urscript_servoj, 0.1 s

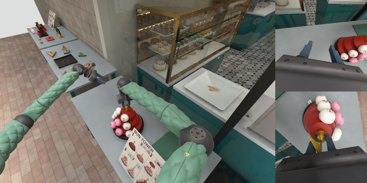R joints 93 11 -98 84 -86 82 -162, 804 157 246, -1 0 -100, -81 59 1, 28. L joints 40 50 -20 89 -98 69 -31, 914 460 287, 54 -54 -64, -71 -71 0, 56. Torso joints 731. Base. Camera 313 -254 998, 61 39 -69, 53 -85 -1
servoj([1.6259, 0.1924, -1.7157, 1.4652, -1.5057, 1.4356, -2.8212]) # right
rq_move(189) # right
servoj([0.7037, 0.8721, -0.3553, 1.5608, -1.7019, 1.2084, -0.5364]) # left
rq_move(125) # left
set_torso([0.731])
set_base([0.000, 0.000, 0.0000])

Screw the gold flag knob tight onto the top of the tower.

servoj([1.6271, 0.1924, -1.7168, 1.4667, -1.5040, 1.4354, -2.7067]) # right
rq_move(255) # right
set_base([0.000, 0.000, 0.0002])
